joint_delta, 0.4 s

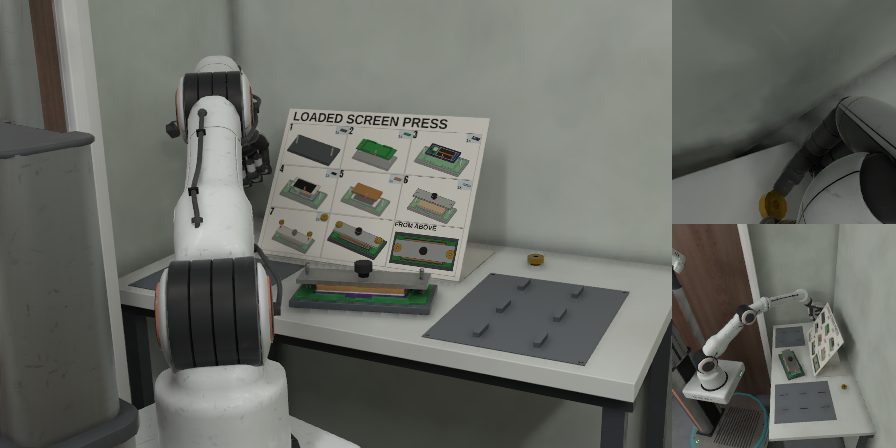R joints -48 53 46 -22 51 -13, 643 628 65, 12 -9 -99, 65 76 1, 11, tips 21 42 176, 22 87 178, 10 62 90, -14 59 81, -31 59 73. Torso joints 433. Base. Camera -497 -710 519, 70 66 -27, 68 -73 -3

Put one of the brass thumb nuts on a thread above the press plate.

R492429494414614554489t501512497i501488497m500502498r499501500l500501499
